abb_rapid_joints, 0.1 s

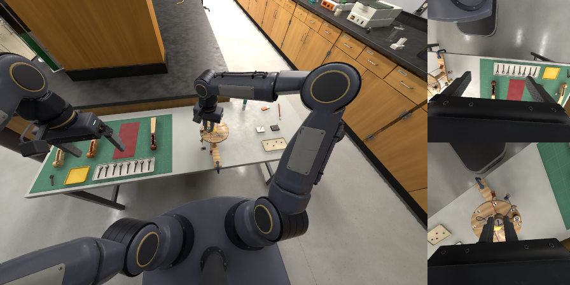R joints -1 37 38 93 -40 74 79, 451 -55 230, 1 0 -100, 46 89 1, 19. L joints -17 -12 -7 102 -21 93 10, 302 282 376, 0 0 -100, 0 100 0, 110. Torso joints 530. Camera 42 -10 731, 55 -9 -83, -16 -99 0
T_ROB_R: MoveAbsJ [-0.5,36.5,37.9,92.9,-39.8,74.0,79.3], vmax, fine, tool0;
T_ROB_R: g_MoveTo 18.7;
T_ROB_L: MoveAbsJ [-17.4,-11.9,-7.2,102.4,-21.2,93.0,9.9], vmax, fine, tool0;
T_ROB_L: g_MoveTo 110.0;
Set_torso [529.8];

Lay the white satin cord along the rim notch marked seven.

T_ROB_R: MoveAbsJ [6.3,32.9,42.3,92.0,-38.9,78.2,56.9], vmax, fine, tool0;
T_ROB_R: g_MoveTo 13.8;
